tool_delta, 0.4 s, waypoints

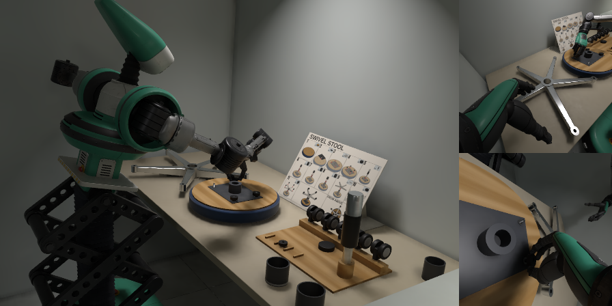R 60 672 1874, 6 95 31, -98 0 20, 19, tips 14 28 124, 25 64 126, 6 61 124, -10 43 56, -22 42 51. L -365 532 2169, 12 88 -47, -97 0 -26, 96, tips 15 12 123, 21 -106 124, 4 -106 125, -12 -107 122, -28 -104 102. Base. Camera 761, 2 29 96, 100 -5 0

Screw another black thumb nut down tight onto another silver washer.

R501498501490487503485t502517495i497486495m500497499r500500500l501499501 L500500500 B500500500
